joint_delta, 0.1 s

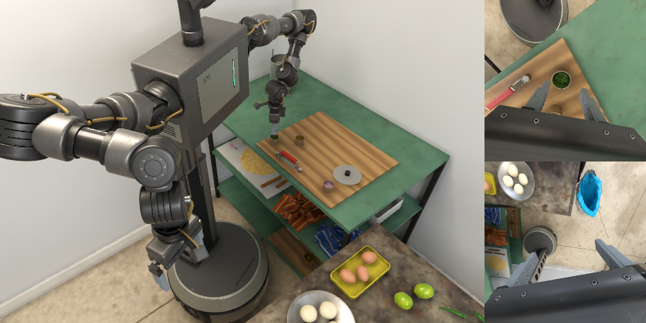R joints -11 123 9 117 -71 27 128, 373 -516 464, 0 0 -100, 0 -100 0, 110. L joints 44 79 -121 135 -23 -51 136, 125 403 93, 0 0 -100, -38 92 0, 57. Torso joints 925. Base. Camera 721 -780 1163, -40 60 -70, 85 52 -4

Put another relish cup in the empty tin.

R500501500500500500500500 L501478503498486489524500 B500500500
